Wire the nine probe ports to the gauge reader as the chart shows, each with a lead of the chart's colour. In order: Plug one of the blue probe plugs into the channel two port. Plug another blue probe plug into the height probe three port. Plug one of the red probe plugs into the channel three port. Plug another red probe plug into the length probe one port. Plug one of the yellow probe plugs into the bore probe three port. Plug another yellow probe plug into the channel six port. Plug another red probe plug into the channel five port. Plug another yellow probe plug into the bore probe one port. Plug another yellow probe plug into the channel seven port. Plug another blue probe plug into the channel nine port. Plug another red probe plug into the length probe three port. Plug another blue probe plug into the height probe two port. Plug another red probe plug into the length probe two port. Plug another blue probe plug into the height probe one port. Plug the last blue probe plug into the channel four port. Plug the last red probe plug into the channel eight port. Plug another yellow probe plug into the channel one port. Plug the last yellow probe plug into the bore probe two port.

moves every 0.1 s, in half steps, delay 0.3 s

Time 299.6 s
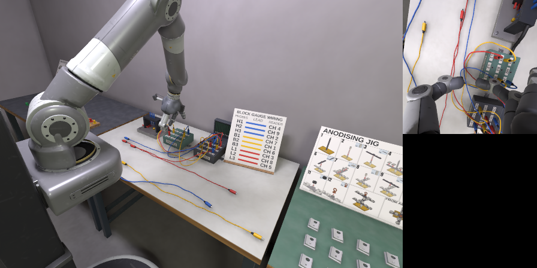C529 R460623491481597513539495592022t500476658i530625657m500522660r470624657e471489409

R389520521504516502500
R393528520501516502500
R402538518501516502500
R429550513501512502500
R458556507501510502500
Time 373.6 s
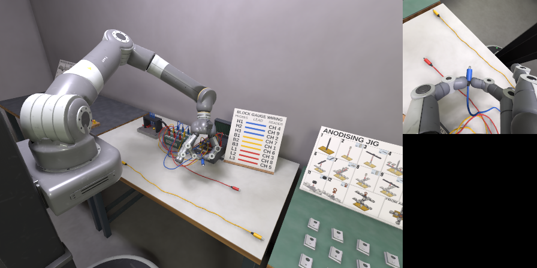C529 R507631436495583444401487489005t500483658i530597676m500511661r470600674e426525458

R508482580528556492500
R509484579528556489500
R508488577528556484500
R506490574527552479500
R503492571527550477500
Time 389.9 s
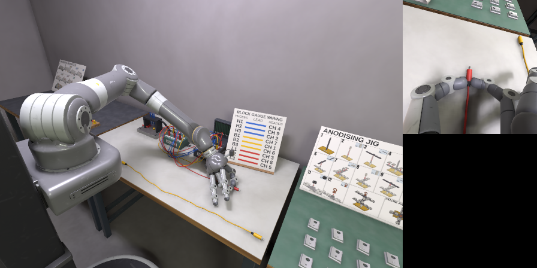C529 R543662424558569456452486414005t500483658i530623658m500511660r470622659e423557463

R500498500i500492506r500492506
R495484504500504500500i500492505r500492506
R491464508500508500500i500492505r500492505
R483446517503522503500t500512493i500494504m500481488r500492505
R479434528505538503500t500508495i500493504m500486492r500492505e504464499
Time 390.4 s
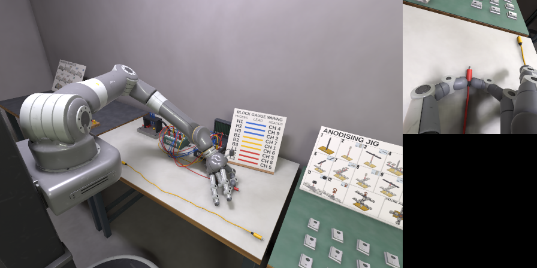C529 R542662424557569455451485414005t500483658i530611668m500511660r470615665e423557463

R479436537505548506500t500509495i500495502r500492505
R480444541507554508500t500511494i500498501m500482489r500492504
R480450544509558508500t500512493i500498501m500480488
R482456544511560507500t500513492i500496502m500479486r500496502
R484462543511560507500i500497501r500496502
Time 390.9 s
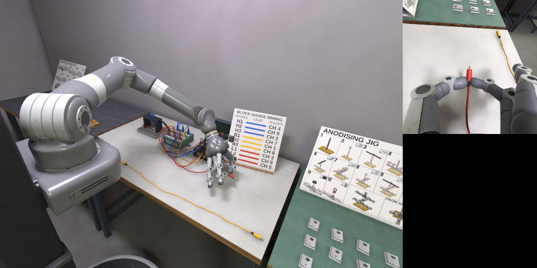C529 R537647430539572443428486432005t500483658i530600674m500511660r470602673e422550463

R482466544514560507500i500498501
R485468544515558505500i500498501
R485470544515558503500
R484474543517560501500
R484476540518558500500
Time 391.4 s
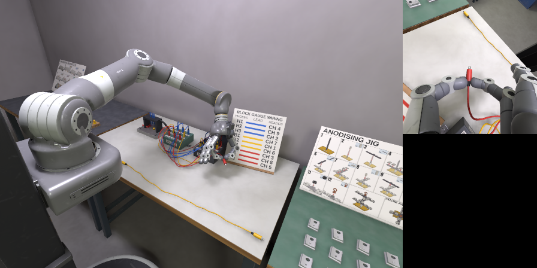C529 R531636443502580441403487479005t500483658i530597675m500511661r470595676e440542459

R484478540520558499500
R484482540520558496500
R486482539520558493500
R483484538521556490500
R483484538522554486500
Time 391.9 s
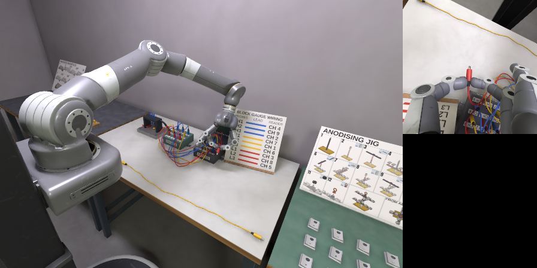C529 R526630455476589461405488530005t500483658i530596676m500511661r470595677e455533452

R483486536520554483500
R483488536520554480500
R485492534519552479500
R485492531518550474500
R482494531515548471500
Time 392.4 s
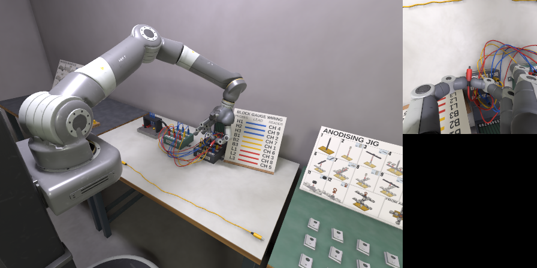C529 R521626467478597496436489576005t500483658i530596676m500511661r470595677e448518450

R482494531511546467500
R485496529511546464500
R485500526509544461500
R487502525505542459500
R487504525502540459500
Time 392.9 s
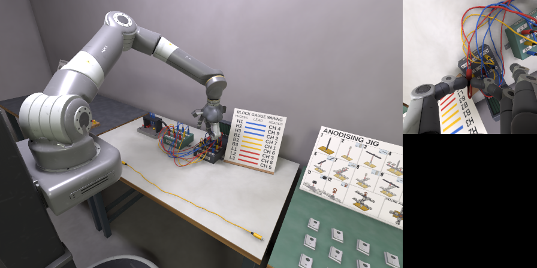C529 R517625476509599513474489596005t500483658i530596676m500511661r470595677e424512452

R488506520499536459500
R492508515497528463500
R493510511495522470500
R497516505496514480500
R498518504498508489500
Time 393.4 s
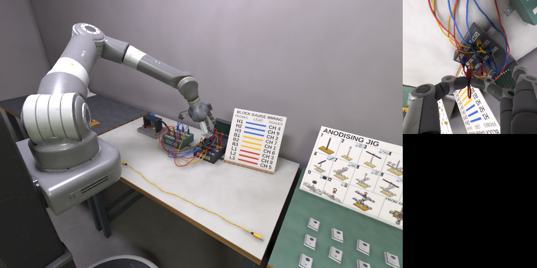C529 R515625481544589506505491599005t500483658i530596676m500511661r470595677e399522456

R501514502499502493500
R500508500t500511494i500499500m500483490r500499500
Rt500507496i500498500m500488494r500497501
Rt500506496m500490494r500499500
hold
